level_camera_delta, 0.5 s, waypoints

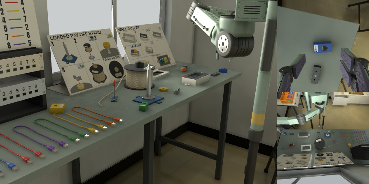R 523 375 1845, 0 100 0, 88 0 -47, 68. Base. Camera 464, 0 31 95, 100 -1 0

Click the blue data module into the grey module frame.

R500555504501492500500 B500500500
